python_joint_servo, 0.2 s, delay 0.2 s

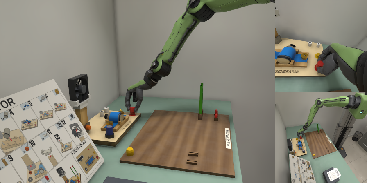R joints -63 77 67 -16 165, 168 -743 54, 30 -1 -95, -3 -100 0, 16, tips 13 30 124, 25 61 126, 5 61 125, -10 43 55. Torso joints 840. Base. Camera 1007 -65 428, -76 -59 -27, -60 80 -3
arm.servo_j([-1.107, 1.344, 1.169, -0.277, 2.887])
arm.gripper.move(0.016)
arm.move_thumb(0.013, 0.030, 0.124)
arm.move_index(0.025, 0.061, 0.126)
arm.move_middle(0.005, 0.061, 0.125)
arm.move_ring(-0.010, 0.043, 0.055)
torso.move(0.840)
base.move(0.000, 0.000, 0.000)

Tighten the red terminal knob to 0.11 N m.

arm.servo_j([-1.112, 1.352, 1.152, -0.238, 2.819])
arm.gripper.move(0.027)
arm.move_thumb(0.014, 0.023, 0.124)
arm.move_index(0.025, 0.069, 0.126)
arm.move_middle(0.005, 0.068, 0.125)
arm.move_ring(-0.010, 0.043, 0.057)
